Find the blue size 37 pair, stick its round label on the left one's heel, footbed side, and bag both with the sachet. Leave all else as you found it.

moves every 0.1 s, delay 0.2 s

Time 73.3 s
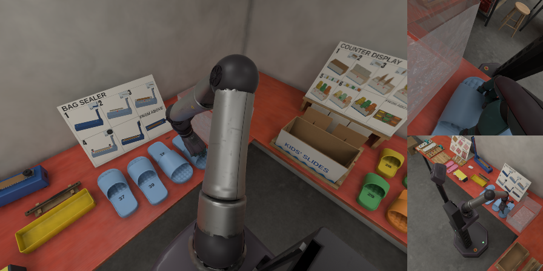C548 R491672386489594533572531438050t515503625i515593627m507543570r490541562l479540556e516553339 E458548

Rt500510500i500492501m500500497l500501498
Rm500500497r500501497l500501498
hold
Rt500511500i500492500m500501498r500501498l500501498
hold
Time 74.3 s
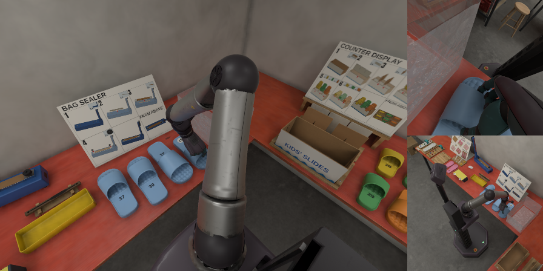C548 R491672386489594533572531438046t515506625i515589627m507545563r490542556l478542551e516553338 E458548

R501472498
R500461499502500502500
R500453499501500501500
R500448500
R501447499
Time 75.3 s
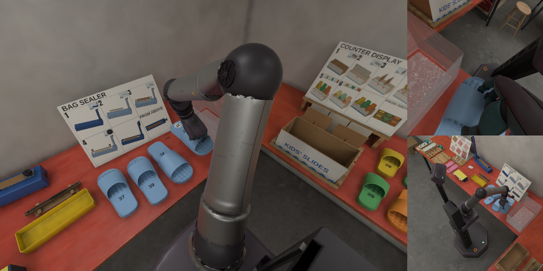C548 R491642385485592537572536440043t515509625i515587626m507545562r490543556l478542551e518539318 E458548

hold
R500498499
hold
R501499499
hold
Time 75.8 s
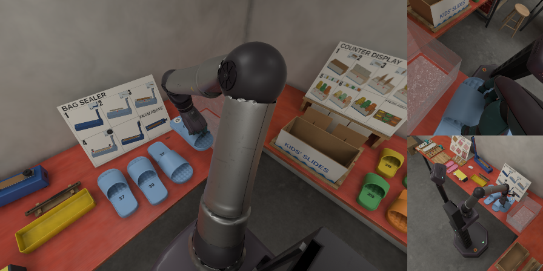C548 R491637386485592537572536440041t515510624i515586626m507545562r490543556l478542551e518538316 E458548

R501496501
R501491503501501500500
R501481508502501499500
R502468514503502497500
R506456523503503496500
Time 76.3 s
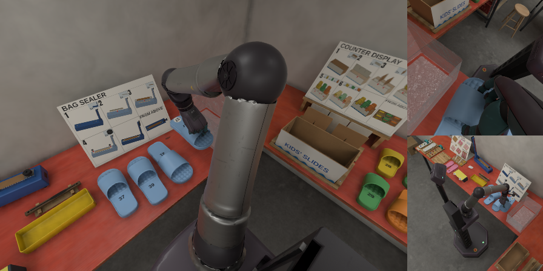C548 R492635387485591538571536440040t515511624i515586626m507545562r490543556l478542551e518538315 E458548

R513447533504505496500
R524449542503506497500
R538458550502506498500
R549473554501505500500t501512499i501488499
R556488556499505503500
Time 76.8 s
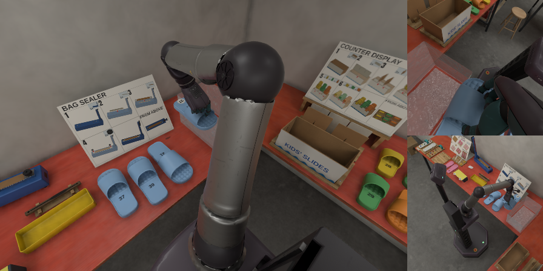C548 R498616401492590542569536437039t515511624i515585626m507545562r490543556l478542551e518539318 E458548

R556499552498504504500
R551505546498504504500
R540507535499502503500t502513499i501491500
R529505524499502502500
R518503513500501502500
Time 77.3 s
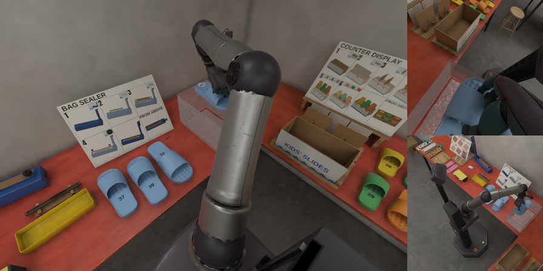C548 R519614422490591540564537432037t515512624i515583625m507545562r490543556l478542551e524550333 E458548

hold
hold
R500499500
hold
hold
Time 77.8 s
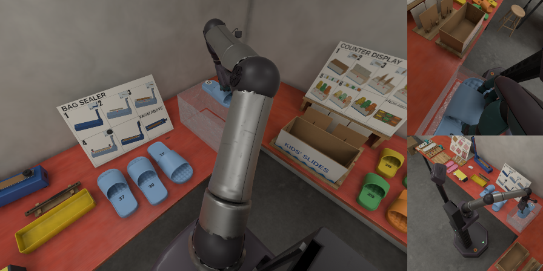C548 R524615426489591540562537431037t515512624i516583625m507545562r490543556l478542551e526553336 E458548

R500503498
R500510498
R500522499
R500534499
R500545500500500499500
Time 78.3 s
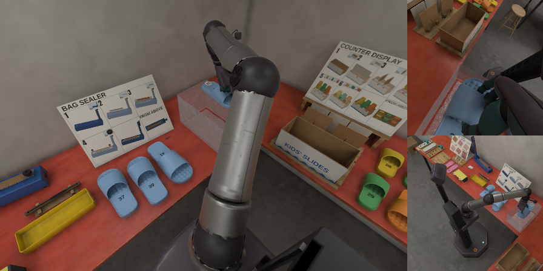C548 R524619426489591540562537431036t515513624i516583625m507545562r490543556l478542551e526553337 E458548

R500553499
R501556500
R503556500
R505553502
R507551504
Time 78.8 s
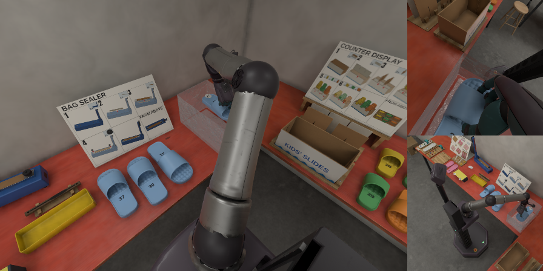C548 R524640427490591540563537431036t515513624i516583625m507545562r490543556l478542551e528559341 E458548

R507549506
R509547507
R508543506
R508539505
R505531503
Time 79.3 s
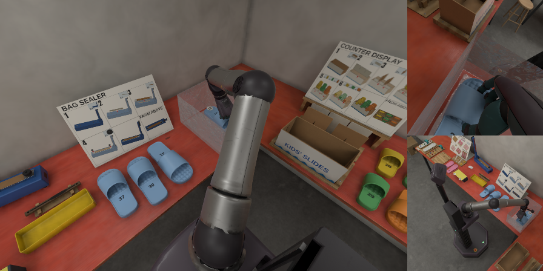C548 R527661429490591539563537431036t515513624i516583625m507545562r490543556l478542551e530568348 E458548

R503524501
R501516500
R501512499
R500507499
hold
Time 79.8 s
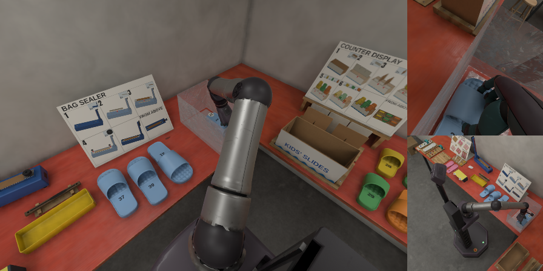C548 R529672431490591540563537431036t515513624i516583625m507545562r490543556l478542551e531574352 E458548

Rt500515498i500487499
hold
hold
hold
hold
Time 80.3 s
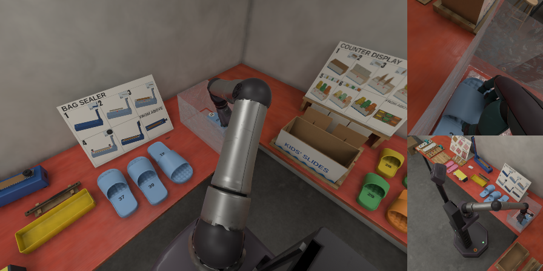C548 R529672431490591540563537431034t516514624i515581625m507545562r490543556l478542551e531574352 E458548

R500499499
hold
hold
hold
Rt499510499i501493500
Rt499503500i500498500
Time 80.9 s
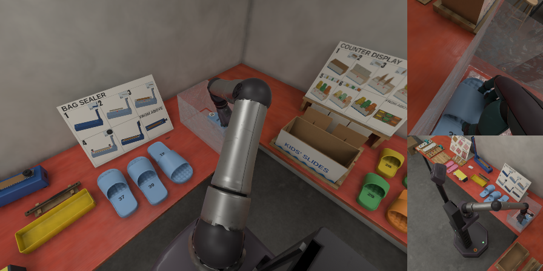C548 R529672431490591540563537431033t516515624i515580625m507545562r490543556l478542551e531574352 E458548

Rt500499500i500501500
Rt500497500i500503500
Rt500494500i500505500m500500501r500500501
Rt499481500i500518500m500499505r500499502l500499501
Rt499479500i500518500m500499506r500498506l501498505
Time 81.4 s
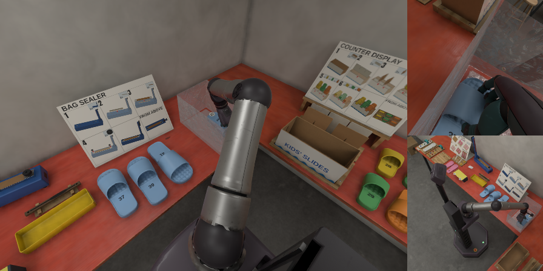C548 R529673431490591540563537431037t516512624i515583625m507545562r490543556l478542551e531574352 E458548

Rt499487499i500511499m500500506r500499504l500499504
Rt500497500i500501500m500500506r500497504l501498504
Rm500499505r500498504l501498503
Rm500499504l501499503
Rt500501500
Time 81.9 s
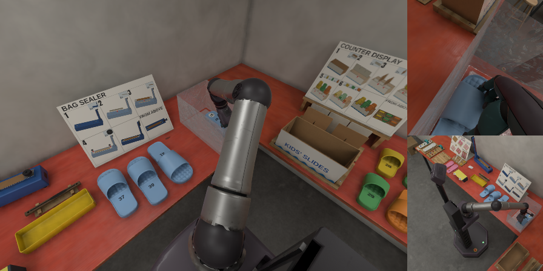C548 R529672431490591540563537431064t515492624i515599626m507544571r490540562l479539556e531574352 E458548

Rr500501501
Rr500501501l500500501
Rr500501501
hold
R500498498r500500501
R500495498
R500489497
R500478496
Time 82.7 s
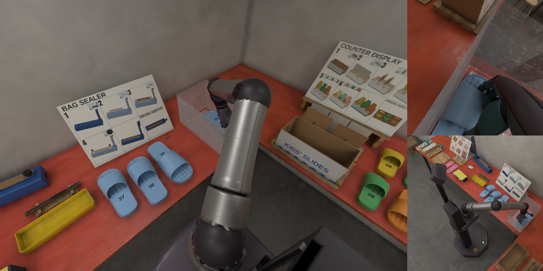C548 R529672431490591540563537431063t515494624i515600625m507543574r490540566l479539559e531574352 E458548

R500467495
R499452495
R498441495
R496432495
R496429495
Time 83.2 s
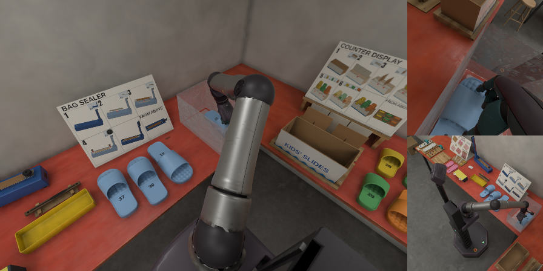C548 R529660429490591540563537431063t515494624i515600625m507543574r490540566l479538559e531567347 E458548

R495429496
R496432496
R496440496
R497450496
R498464497
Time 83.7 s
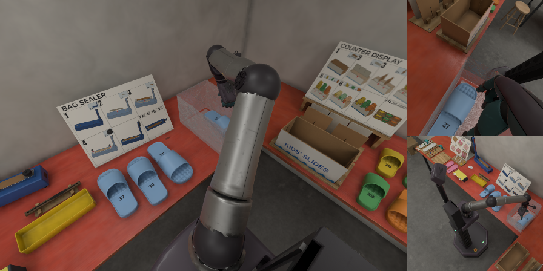C548 R527632428490591540563537431063t515494624i515600625m507543574r490540566l479538559e529557340 E458548

R499476498
hold
hold
hold
hold
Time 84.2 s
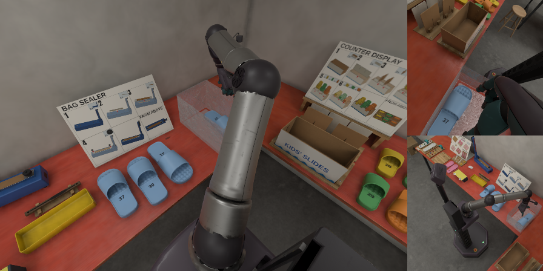C548 R526620428490591540563537431063t515494624i515600625m507543574r490540566l479538559e527555338 E458548

R496499495t500507500i500495500
R490501491501499500500t500512500i500490500
R480503484503499500500t500511500i500490500
R470505477504499499500t500511500i500490500
R458507467506499499500t500512500i500490500
R449509459506498500500t500511500i500490500
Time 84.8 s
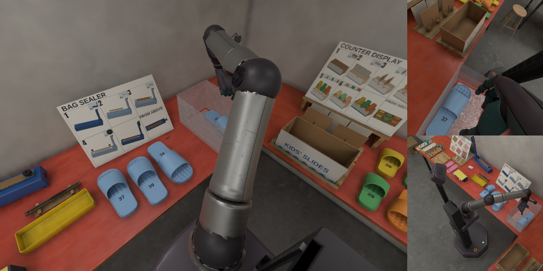C548 R522620425490591541563538432046t515505625i515589626m507543574r490540566l479538559e527552334 E458548

R444511453507498500500t500510500i500490500
R442512450507497501500t500509500i500488500
R442513447506497501500t500508500i500494500
R443513446505497502500t500503500i500494500
R445514445504497503500t500499499i500497499
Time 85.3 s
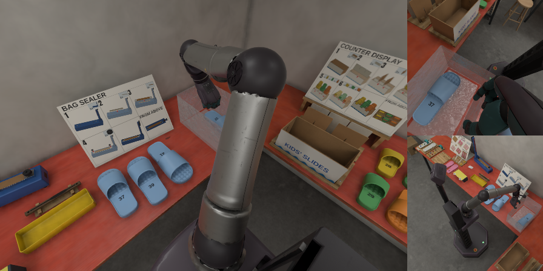C548 R501625408489586550565544438021t515521625i515572626m507543574r490540566l479538559e521541321 E458548

R446514445504497504500t500504499i501492499m500500499r500500499l500501500
R447515444503497504500t500502500i500499500m499500500r500501500
R448516444503496505500r500501500
R449517444502496506500m500500501r500500501
R450518444502496506500
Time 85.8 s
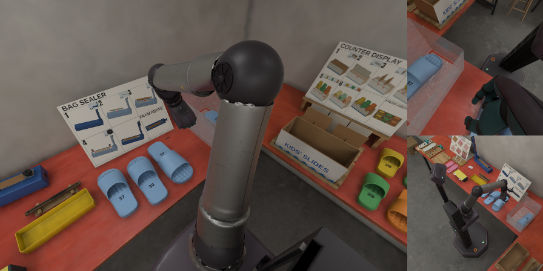C548 R477631386483582555566550444014t515526624i516567625m506543574r490540566l479539559e514535310 E458548

R450518444501496507500
R450520444500496508500
R450521445499496510500
R451522445499496511500
R451524447498495512500
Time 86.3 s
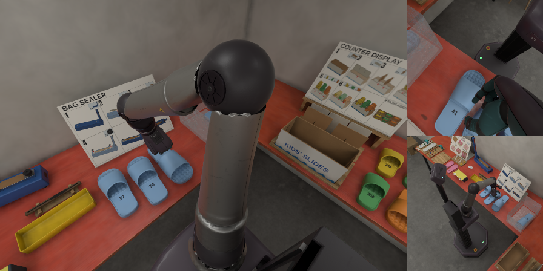C548 R455638363473579555564558449016t515525624i515568626m506543574r490540567l479539559e509533306 E458548

R451525448497495514500
R450528452496494516500
R451529456495494518500
R456528464494495517500
R463525472494496516500
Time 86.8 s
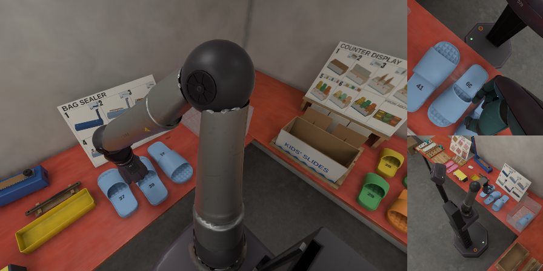C548 R433649342455573551555568452016t515525624i515568626m506543574r490540567l479539559e502536311 E458548

R473519481495497513500
R482513488497497509500
R491507494498498505500
hold
hold
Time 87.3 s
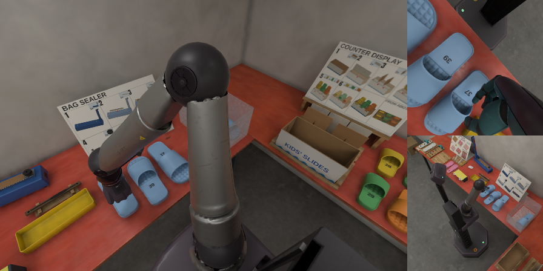C548 R419658331439566544544574449016t515525624i515568626m506543574r490540567l479539559e497539318 E458548

hold
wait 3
R501499501
hold
hold
hold
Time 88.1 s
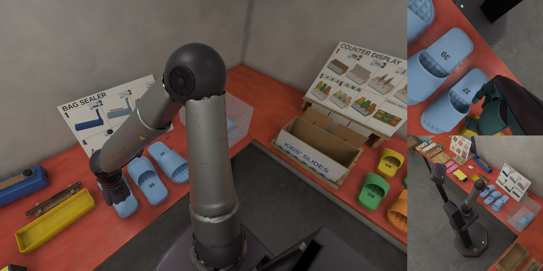C548 R419658331438566543544574449016t515525624i515568626m506543574r490540567l479539559e497540319 E458548

R500503500
R498508502500501501500
R494515504500502501500
R491521506
R489523509501502500500
R488522511501502500500
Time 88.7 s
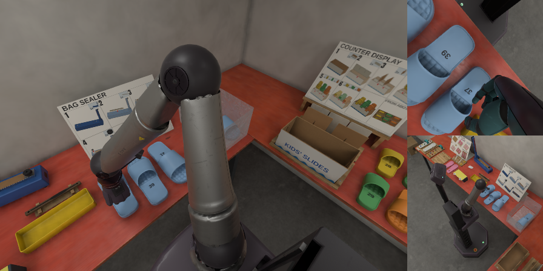C548 R417662333438566544543574448016t515525624i515568626m506543574r490540567l479539559e493542322 E458548

R487516512
R486510513
R488505512
R491503510
R495501506
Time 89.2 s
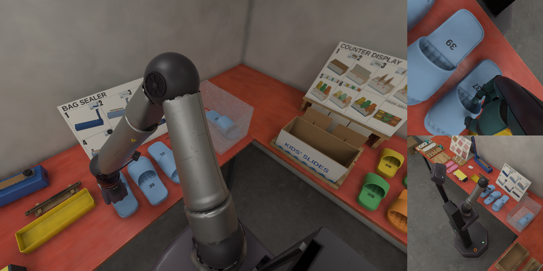C548 R411669338439565545542575448016t515525624i515568626m506543574r490540567l479539559e485547327 E458548

hold
R500499501
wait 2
Rt500506500i500494500
hold
Rt500505500i500494500
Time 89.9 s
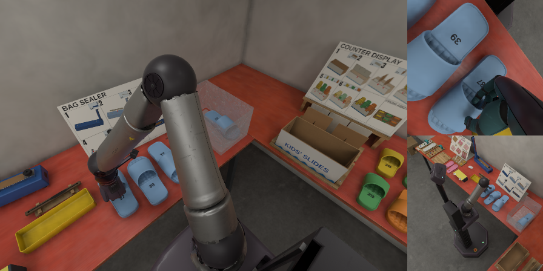C548 R410669339439565545542575448015t515525624i515568626m506543574r490540567l479539559e485548328 E458548

Rt500504500i501493500
Rt500504500i501494500
Rt500504500i501493500
Rt500505500i501493500
Rt499501499i500495499
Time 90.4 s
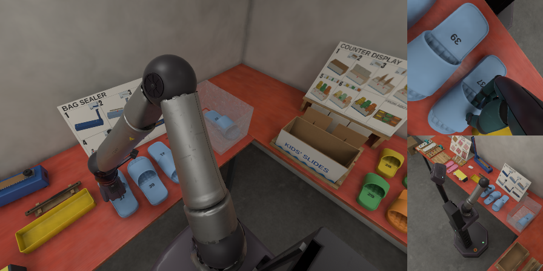C548 R410669339439565545542575448002t515533625i516557626m506543574r490540567l479539559e485548328 E458548

Rt500508498i501493497m500500499r500500499
Rt501509497i501492496m500500498r500500497l500500499
Rt501512497i501490497m500500497l500500498
Ri502489496m500500497r500500497l500500498
Rt501511496i502487495r500501498l500500498
